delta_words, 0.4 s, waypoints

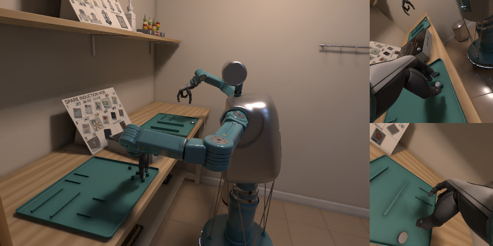R 17 357 1547, 0 100 0, -89 0 46, 44, tips 18 1 124, 24 84 125, 5 34 76. L -140 480 771, 0 100 0, -1 0 -100, 27, tips 15 -26 125, 24 -68 126, 7 -68 125. Base. Camera 529, 2 32 95, 100 -6 0

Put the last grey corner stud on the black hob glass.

R right 0 close 1t500500500m500500500 L down 16 tipaway 0 open 1t500500500i500500500m500500500 B500500500
